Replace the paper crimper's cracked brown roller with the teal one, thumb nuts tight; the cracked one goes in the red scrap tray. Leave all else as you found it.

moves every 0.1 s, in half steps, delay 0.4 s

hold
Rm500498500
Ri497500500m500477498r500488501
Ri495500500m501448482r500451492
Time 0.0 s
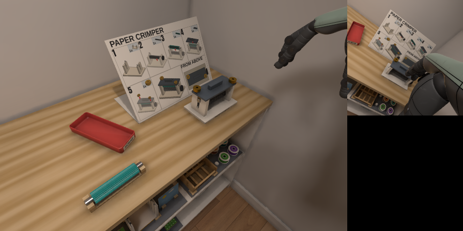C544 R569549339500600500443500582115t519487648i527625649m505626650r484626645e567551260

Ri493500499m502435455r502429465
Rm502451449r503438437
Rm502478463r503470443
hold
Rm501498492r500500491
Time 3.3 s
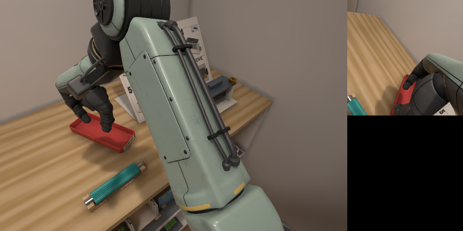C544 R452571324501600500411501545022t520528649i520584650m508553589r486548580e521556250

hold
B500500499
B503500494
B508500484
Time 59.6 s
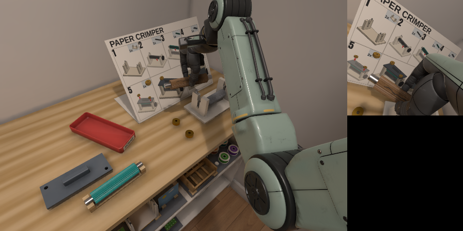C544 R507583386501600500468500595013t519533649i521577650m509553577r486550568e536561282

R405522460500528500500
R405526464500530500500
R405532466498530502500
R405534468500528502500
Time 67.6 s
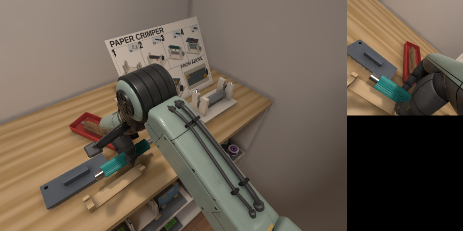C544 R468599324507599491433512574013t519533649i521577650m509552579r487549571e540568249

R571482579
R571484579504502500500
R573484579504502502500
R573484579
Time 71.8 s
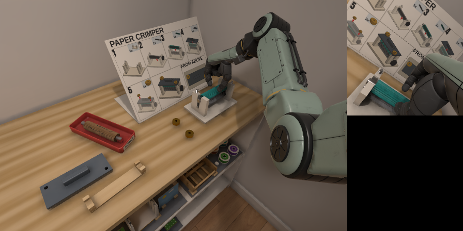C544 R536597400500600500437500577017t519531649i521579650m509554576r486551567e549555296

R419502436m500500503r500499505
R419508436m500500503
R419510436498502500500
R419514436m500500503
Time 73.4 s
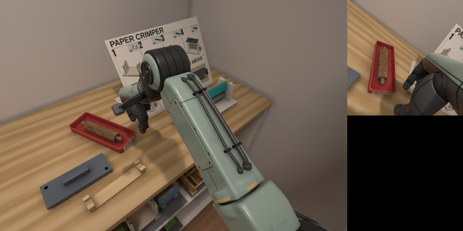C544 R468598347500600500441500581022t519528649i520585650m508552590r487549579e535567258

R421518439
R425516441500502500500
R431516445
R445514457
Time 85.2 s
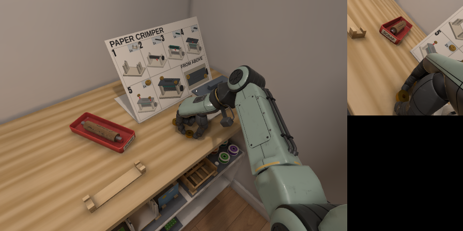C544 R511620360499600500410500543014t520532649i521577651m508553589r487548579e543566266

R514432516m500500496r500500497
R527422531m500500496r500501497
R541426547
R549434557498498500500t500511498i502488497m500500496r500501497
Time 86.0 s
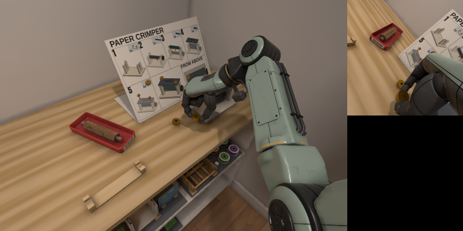C544 R517602367499600500410499543012t520534648i521576650m508553580r487549571e544564274

R563458569m500501499r500502499
R563464571
R565472571
R563484571
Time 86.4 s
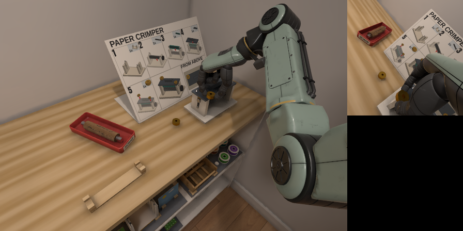C544 R530590381500600500409500542012t520533649i521576650m508553577r487550568e549557291

R557508565
R549530553502498498500
R529542531
R512540514
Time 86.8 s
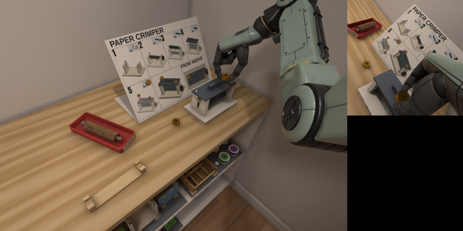C544 R544583396500600499409500542013t520533649i521576650m508554576r487552567e556546307

R502524502
R500506500
hold
hold
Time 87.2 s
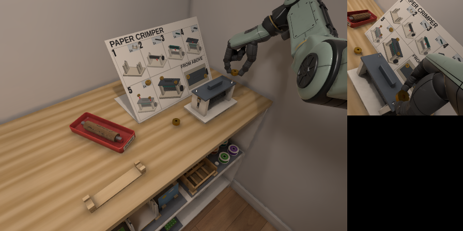C544 R554587408500600499409500541013t520533649i521576650m508554576r487552567e562536318

R498510500
R498518498
R498518498
R500514500500504500500
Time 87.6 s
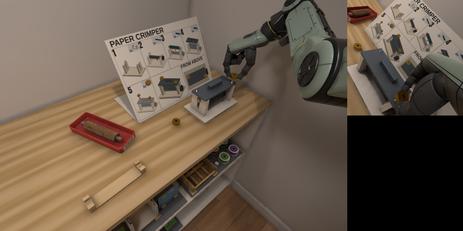C544 R555591408500600500409500541013t520533649i521576650m508554576r487552567e562536318

R500508500500516500500
R500502500500530500500
R500502500500540500500
R502502500500546500500
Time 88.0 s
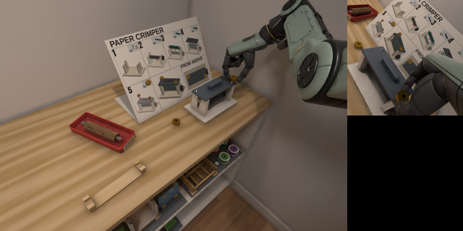C544 R554594408500600500409500541013t520533649i521576650m508554576r487552567e562536317

R502502500502548500500
R502502500502548500500
R502502498500550500500
R500502500500546500500
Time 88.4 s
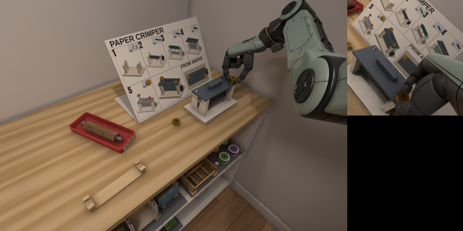C544 R554594408500600499419500559013t519533649i521576650m508554576r487552567e560542312

R500502500500528500500
hold
hold
Rt502508498i501491498
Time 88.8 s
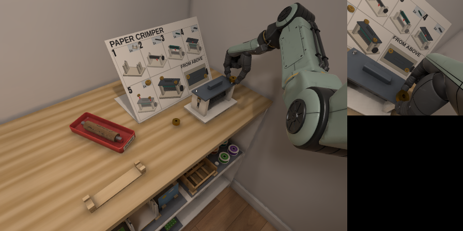C544 R554594408499600500446500584012t519534649i521576650m508554576r487552567e556550303

Rt500503499i500497499
Rt500499500i500501500
hold
Rt500499500i500501500
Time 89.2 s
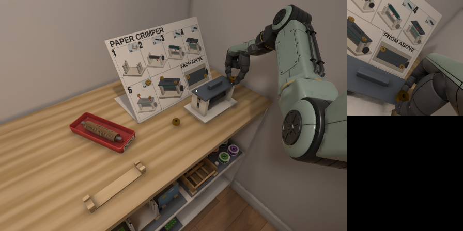C544 R554594409499600500457500590012t519534649i521576650m508554576r487552567e555551301

Rt500499500
Rt500497500i500503500
Rt500494500i499507499m500499503r500498503
Rt500495500m500498508r500497507
R500498500t500498500i499504500m500498509r500497508
Rm500499509r500498508
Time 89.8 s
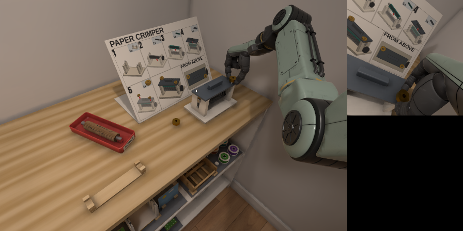C544 R555595408499600500457500590015t519532649i521578651m508554576r487552567e555551300

Rm500500506r500499506
R504498498i500499500m500500503
R522498490m499501502
R538500483
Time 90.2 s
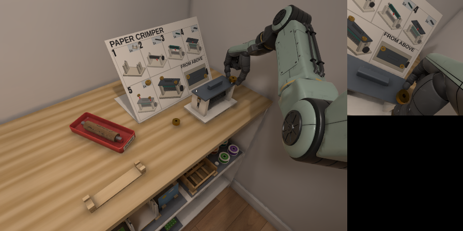C544 R555595408499600500457500590023t519527649i520585650m508552583r487549573e555551300

R538500477
R527500472m500500501
R511502468i500494499
R497502464
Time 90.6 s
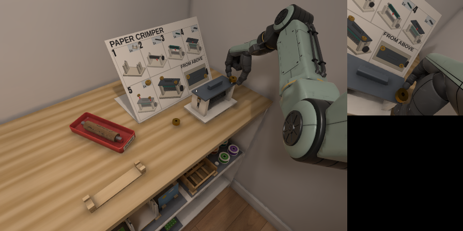C544 R557594408500600500457500590022t519527649i520585650m508552588r487548579e556552300

R481502468i501493499
R464502475i501494499
R456504491
R460504507i499502500
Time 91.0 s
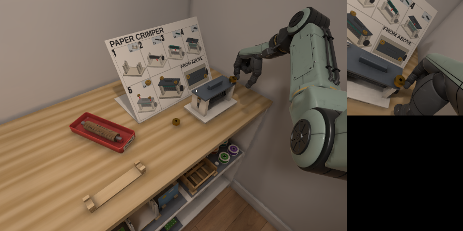C544 R563594403499600500457499590024t519527649i519588651m508552590r487548579e558554296

R470502521i499504501
R481502530500500500500i499507501
R499502534i498509502
R513500536i498512502
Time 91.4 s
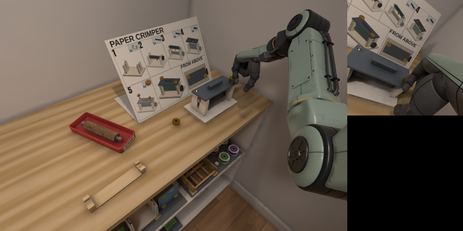C544 R558594397500600500457499591019t519527649i521578649m508552590r487548579e555557291

R529500531i497513502
R544500521i496510501
R544500503
R532500485i499498500
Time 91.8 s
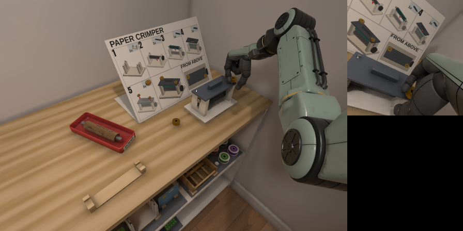C544 R553595402499600500457500590018t519528649i522576648m508552590r487548579e554555295

R515498472i500495499
R505500468i501494499
R491502470i501493499
R475502472i501492499
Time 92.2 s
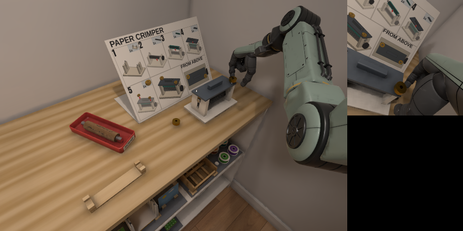C544 R561595406499600500457500590025t519528649i519591651m508552590r487548579e557552299

R460502479i501494500
R454502493
R460504511
R472504525i499504501
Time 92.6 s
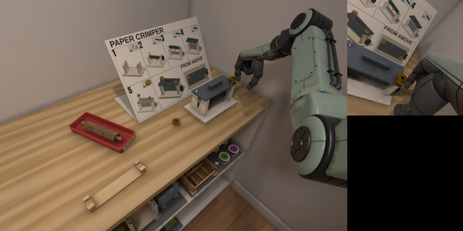C544 R563594400500600501458499591024t519527649i519588650m508552590r487548579e557555293

R491502534i499505501
R507498536i498507501
R521498530i498508501
R536498527i497508500
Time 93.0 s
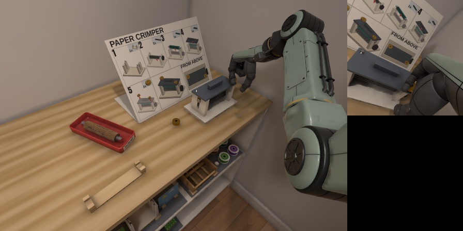C544 R555594398500600501457499590019t519527649i521579650m508552590r487548579e554557291

R544502513
R542500495
R526498478i499497500
R511498470i499496500
